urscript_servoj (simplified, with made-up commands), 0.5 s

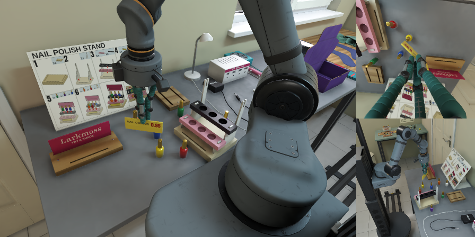R joints 54 -84 25 116 -14 45 -29, 443 31 158, 2 -2 -100, -75 66 -3, 9. Torso joints 790. Base. Camera -16 258 582, 61 -47 -64, -56 -82 8
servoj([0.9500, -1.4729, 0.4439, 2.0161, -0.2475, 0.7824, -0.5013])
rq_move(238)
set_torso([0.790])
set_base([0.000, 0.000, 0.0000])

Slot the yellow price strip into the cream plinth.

servoj([1.1640, -1.5238, 0.3728, 2.1321, -0.2591, 0.7367, -0.2553])
rq_move(254)
